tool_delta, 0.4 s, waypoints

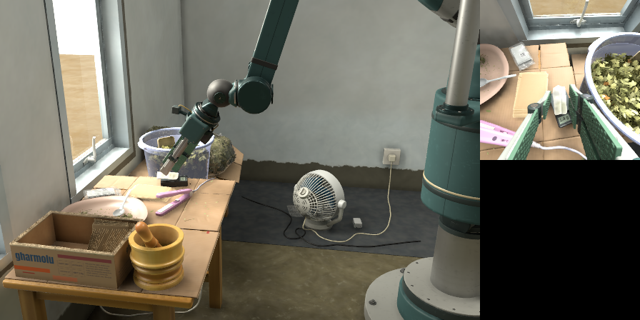R -226 572 1488, -56 81 15, 26 0 97, 42. Camera 642, 0 35 94, 100 0 0

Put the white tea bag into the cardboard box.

R497500503500499500460
